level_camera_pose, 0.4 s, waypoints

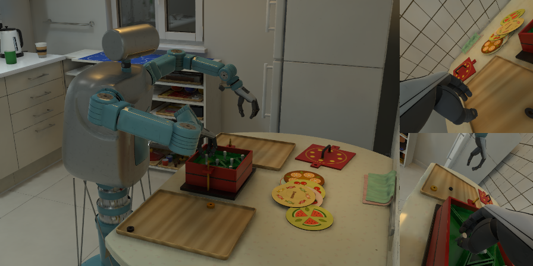R 21 747 1747, 1 100 1, 83 -1 55, 10, tips 14 34 124, 24 58 125, 6 60 125. L 222 683 2070, 1 100 5, -93 -1 38, 28, tips 14 -25 124, 24 -68 126, 6 -69 126. Base. Camera 1614, 0 35 94, 100 1 0
R505687687501600501583499555010t500500500i500500500m500500500 L555671768501600505407499538028t500500500i500500500m500500500 B500500500

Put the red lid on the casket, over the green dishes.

R506671683501600501584499555022t501495500i500507500m500505500 L579672780501599511401500516028t500500501m500501500
